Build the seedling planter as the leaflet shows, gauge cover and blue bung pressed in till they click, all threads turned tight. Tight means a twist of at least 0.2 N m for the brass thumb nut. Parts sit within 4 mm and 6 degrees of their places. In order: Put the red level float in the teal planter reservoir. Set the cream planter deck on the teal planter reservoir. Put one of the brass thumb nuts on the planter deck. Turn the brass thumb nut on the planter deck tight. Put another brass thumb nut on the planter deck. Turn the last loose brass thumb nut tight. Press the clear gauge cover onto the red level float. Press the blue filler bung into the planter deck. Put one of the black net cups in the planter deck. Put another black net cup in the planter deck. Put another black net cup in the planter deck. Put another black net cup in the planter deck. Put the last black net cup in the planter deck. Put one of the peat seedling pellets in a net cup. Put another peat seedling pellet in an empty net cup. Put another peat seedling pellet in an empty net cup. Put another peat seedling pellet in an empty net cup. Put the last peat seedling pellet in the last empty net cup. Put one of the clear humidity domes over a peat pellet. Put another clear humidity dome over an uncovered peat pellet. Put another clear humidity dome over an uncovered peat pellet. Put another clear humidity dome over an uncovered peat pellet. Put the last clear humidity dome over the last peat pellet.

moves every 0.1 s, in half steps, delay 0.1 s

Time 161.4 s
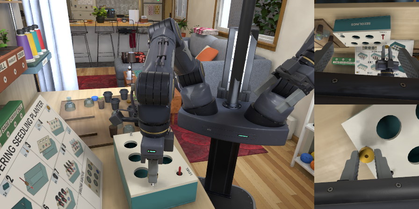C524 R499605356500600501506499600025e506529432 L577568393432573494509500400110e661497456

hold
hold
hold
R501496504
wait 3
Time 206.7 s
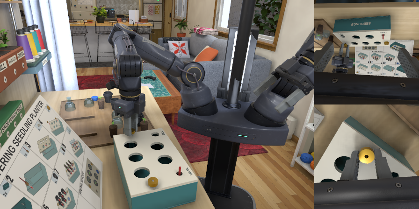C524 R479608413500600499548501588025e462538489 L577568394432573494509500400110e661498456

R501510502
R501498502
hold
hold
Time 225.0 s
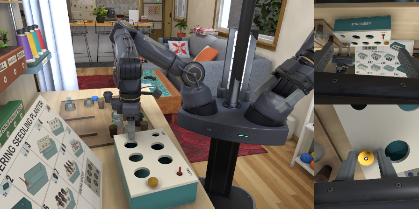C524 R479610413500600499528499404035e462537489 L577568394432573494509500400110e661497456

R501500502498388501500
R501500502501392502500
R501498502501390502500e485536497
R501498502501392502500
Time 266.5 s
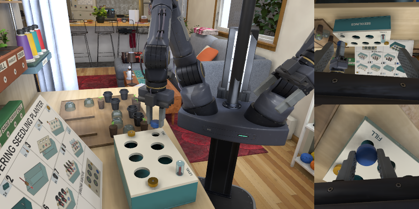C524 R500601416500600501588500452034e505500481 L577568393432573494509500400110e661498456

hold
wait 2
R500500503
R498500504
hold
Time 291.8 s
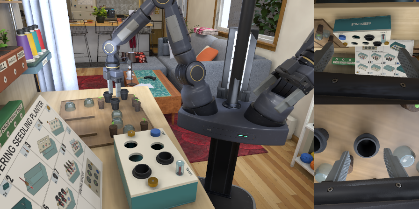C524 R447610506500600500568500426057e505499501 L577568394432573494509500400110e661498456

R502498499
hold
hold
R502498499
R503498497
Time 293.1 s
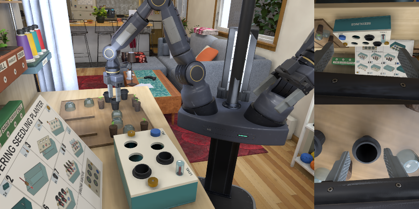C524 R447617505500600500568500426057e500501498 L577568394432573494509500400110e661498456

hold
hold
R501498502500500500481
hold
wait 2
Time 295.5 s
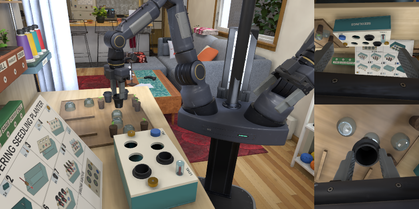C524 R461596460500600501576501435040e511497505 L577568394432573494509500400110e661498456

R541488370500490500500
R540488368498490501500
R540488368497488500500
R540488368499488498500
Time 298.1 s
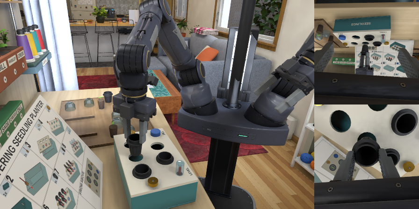C524 R485598383500600501588501453040e497513456 L577568393432573494509500400110e661497456

R501552502
R500544503
R500534503
R501524502499500498513
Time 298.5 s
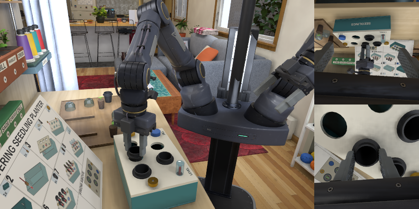C524 R485607384500600501588501453040e496515454 L577568393432573494509500400110e661497456

R501512502
hold
R501498502
hold
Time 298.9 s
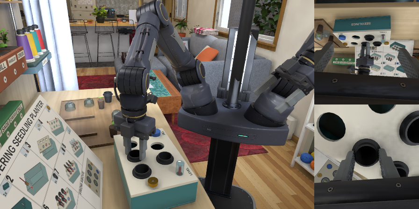C524 R485609384500600500588500453052e495516453 L577568394432573494509500400110e661497456

hold
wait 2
R498468513
R492444531500502500504
R476450571498506501500
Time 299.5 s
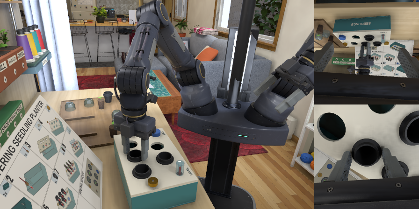C524 R485606385500600500588500453053e496513457 L577568393432573494509500400110e661497456

R463482608500512500500
R455500631500514500500
R454506634500514500500
R457506631500514500500
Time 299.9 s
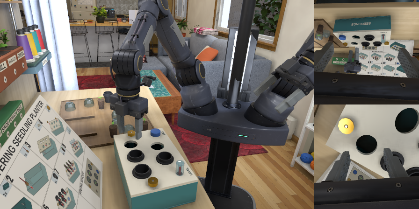C524 R477602407500600500584500446057e496505475 L577568394432573494509500400110e661497456

R456508633503514500500
R456508633503514500500
R456508633500514500500
R456506633500514500500
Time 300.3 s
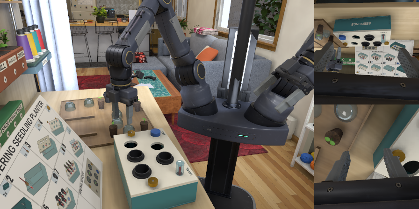C524 R467604434500600500578500438057e500501491 L577568393432573494509500400110e661497456

R457506631500514500500
R456506630501514502500
R457506631501514502500
R456506633502514499500
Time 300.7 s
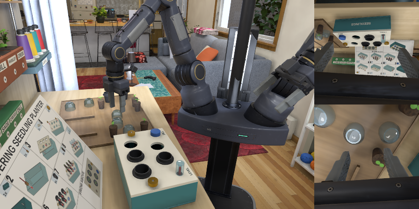C524 R459605457500600500573500431057e505499499 L577568394432573494509500400110e661497456

R456508630502514499500
R454508634501514502500
R456508633501514502500
R457506631500512500500
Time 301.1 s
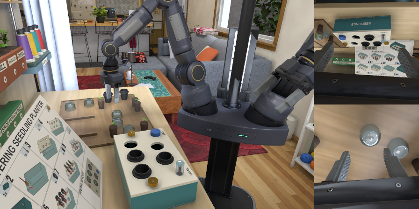C524 R449607484500600500565500424057e506498502 L577568394432573494509500400110e661497456

R456508633500512500500
R456508630501514502500
R458506626501514502500
R465504607501510502500
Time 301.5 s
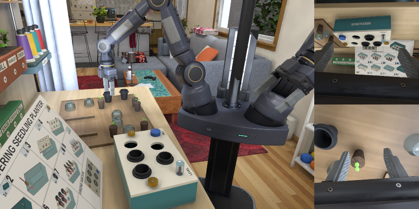C524 R438609514500600500556500417057e496503500 L577568394432573494509500400110e661497456

R474504580500508500500
R488502544
R496500517
R501498502501500502500
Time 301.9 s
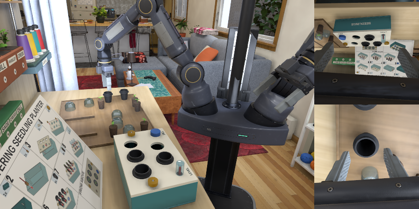C524 R433610528501600500552499415057e491506501 L577568394432573494509500400110e661497456

R502498499
R502500499
R502516499
R503534500
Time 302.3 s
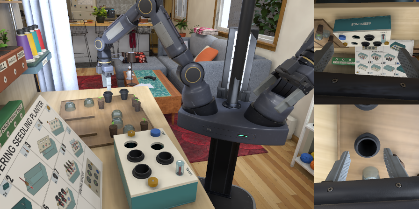C524 R433610528500600500552500415057e490507500 L577568394432573494509500400110e661497456

R503538500
R502530499
R503516500
hold
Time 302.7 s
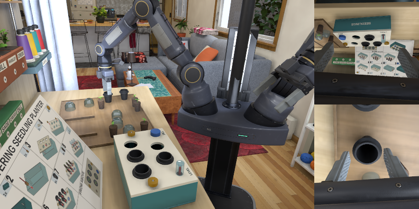C524 R433618528500600500552500415057e487509500 L577568394432573494509500400110e661497456

hold
R502496499500500500481
hold
R501498502
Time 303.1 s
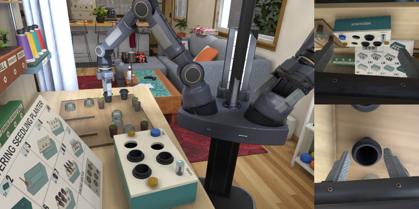C524 R433618528500600500552500415050e487509500 L577568394432573494509500400110e661497456

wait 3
R503500500500500500497
hold
R503500497
hold
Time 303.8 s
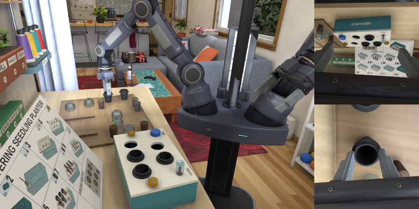C524 R433618528500600500552500415040e487509500 L577568394432573494509500400110e661497456

hold
hold
R503470500
R505438496
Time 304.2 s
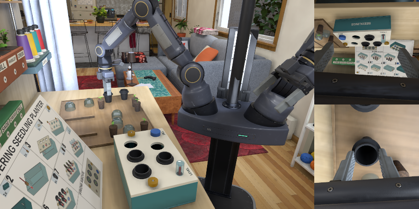C524 R434617528501600500552500415040e487509500 L577568394432573494509500400110e661497456

R511414480501498502500
R526416457500494500500
R541438425500490500500
R552466400500486500500
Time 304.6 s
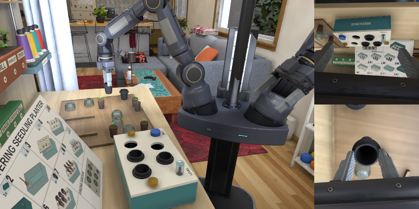C524 R438600519500600501555500417040e502500501 L577568394432573494509500400110e661497456

R560484385500484500500
R558490387499484498500
R561492384499484498500
R560492383499484498500
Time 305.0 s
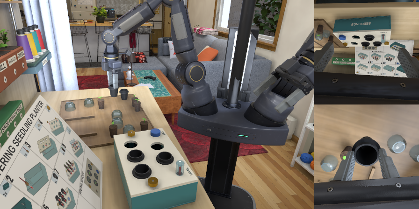C524 R450598496500600501565501424040e515496506 L577568394432573494509500400110e661497456

R561490384500484500500
R560490385500484500500
R560490385499486498500
R558492387499486498500
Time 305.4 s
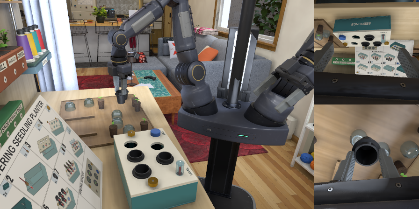C524 R463596472500600501573501431040e518496509 L577568394432573494509500400110e661497456

R558492387499484498500
R561492384499484498500
R560490383497484500500
R557490385497484500500
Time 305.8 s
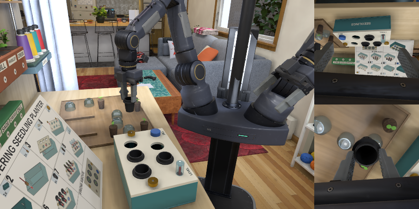C524 R474595451500600501579501439040e513497507 L577568394432573494509500400110e661497456

R560490385499484498500
R560492385500484500500
R560492385500484500500e451520431
R558490387499486498500
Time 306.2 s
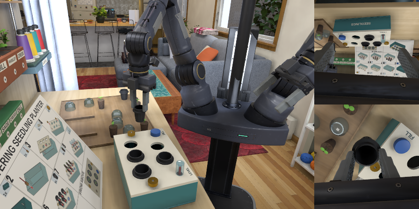C524 R488593425500600501586501450040e502500493 L577568394432573494509500400110e661498456

R558490387499486498500
R557492391497484500500
R548494411498488501500
R534494439498492501500
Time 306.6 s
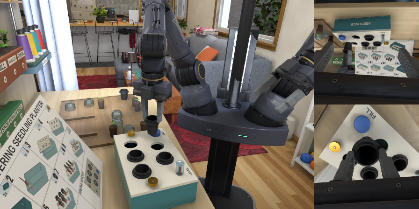C524 R498591404500600501591500458040e497504479 L577568393432573494509500400110e661498456

R519496467
R508498488499498498500
hold
hold
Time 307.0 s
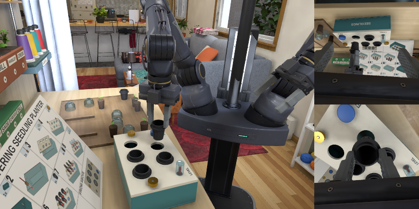C524 R502591398500600501592500460040e497506472 L577568394432573494509500400110e661498456

hold
R500498503
R498496504
R497496505
hold
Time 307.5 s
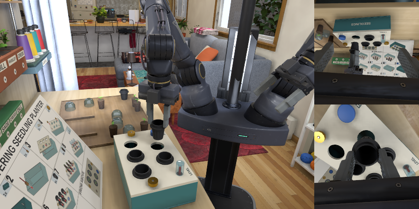C524 R501591398500600501592500460040e496506472 L577568394432573494509500400110e661498456

hold
hold
R501520502
R500542500
R500556500
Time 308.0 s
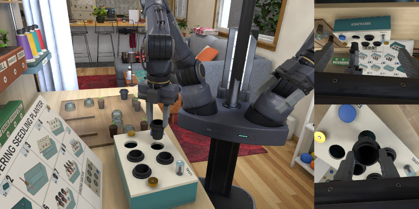C524 R501593399500600501592500460040e496507471 L577568394432573494509500400110e661498456

R501556502
R501550502
R500542503
R501534502
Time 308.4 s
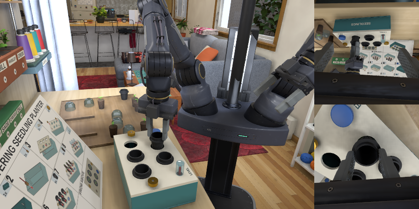C524 R501605398500600501592500460040e494510467 L577568394432573494509500400110e661498456

R501524502500500500512
R501512502
hold
hold
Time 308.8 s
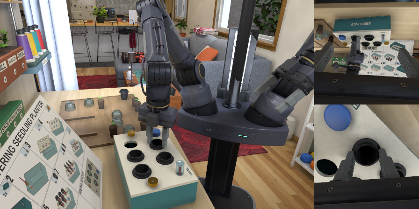C524 R501609398500600501592500460048e494511465 L577568393432573494509500400110e661498456

hold
hold
R496470511
R492444528498502501505
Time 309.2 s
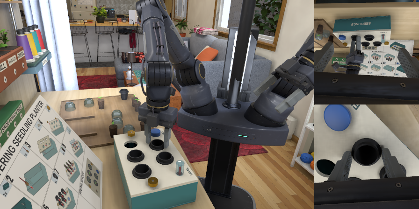C524 R501607399500600501592500460052e494510466 L577568393432573494509500400110e661498456

R481450567498510501500
R468480604500516500500
R459500625502520499500
R457506631502522499500
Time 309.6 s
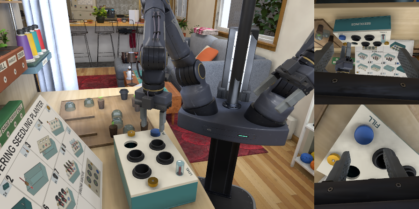C524 R495601417500600500587500451057e498503484 L577568394432573494509500400110e661498456

R460508632500522500500
R460506629500520500500
R460508632500520500500
R460508629501520502500
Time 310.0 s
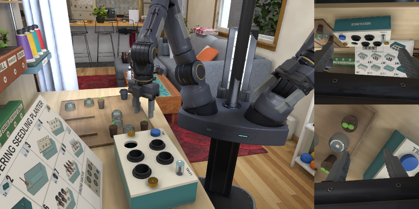C524 R487603440500600500580500440057e505499499 L577568394432573494509500400110e661498456

R460508629501520502500
R459506630502522499500
R459508630502522499500
R458508629501520502500
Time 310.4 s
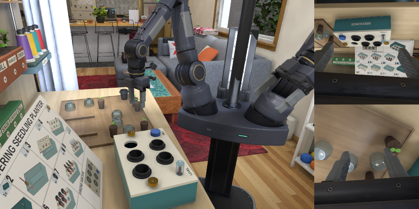C524 R478605467501600500570499429057e518496510 L577568394432573494509500400110e661498456

R459508627501520502500
R459508627501520502500
R458508629503520500500
R458508629503520500500
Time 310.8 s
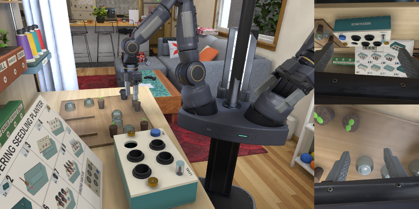C524 R468607496500600500558500418057e524495511 L577568394432573494509500400110e661498456

R457508631503520500500
R458508629501520502500
R458508626500520500500
R458508626502520499500
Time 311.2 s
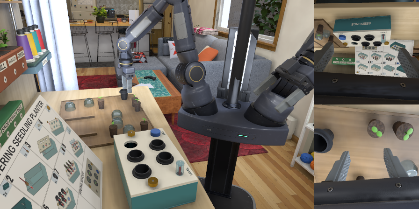C524 R459609523500600499545499411057e513497505 L577568394432573494509500400110e661498456

R465506604503516500500
R474504577501512502500
R487502543
hold
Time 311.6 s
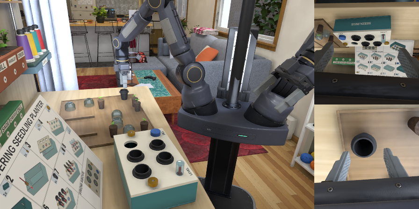C524 R454610539501600500537500407057e500501501 L577568394432573494509500400110e661498456

hold
hold
hold
hold
R503500497
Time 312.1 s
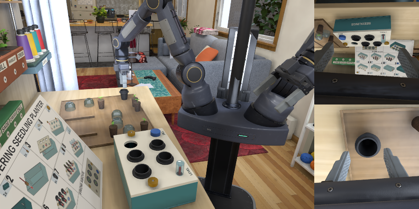C524 R453610539500600500537500407057e500501501 L577568394432573494509500400110e661498456

hold
hold
hold
R502518499
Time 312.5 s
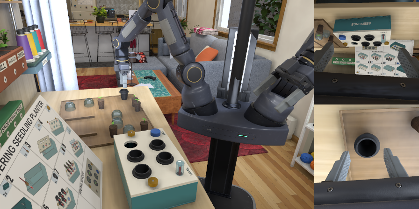C524 R454610539500600500537500407057e500501501 L577568394432573494509500400110e661498456

R502534499e476512502
R502538499
R503530500
R503518500
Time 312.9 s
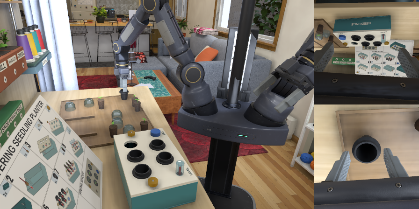C524 R454617538500600500537500407057e495504501 L577568394432573494509500400110e661498456

hold
hold
R501498502500500500481
hold
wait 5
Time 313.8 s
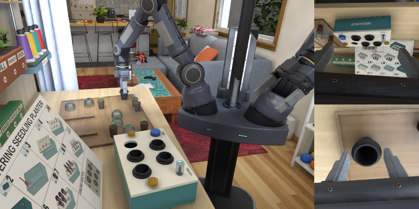C524 R454618539500600500537500407057e495504501 L577568394432573494509500400110e661498456

hold
hold
hold
hold
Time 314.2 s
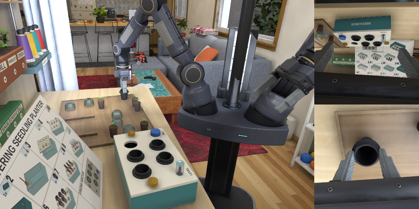C524 R454618539500600500537500407040e495504501 L577568394432573494509500400110e661498456

R502498499500500500497
hold
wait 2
R500466500
R503432495
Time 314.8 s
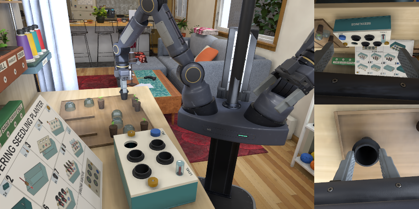C524 R454617538501600500537500407040e496503501 L577568394432573494509500400110e661498456

R508414469501496502500
R513420436500492500500
R517444401500488500500
R522472381500486500500
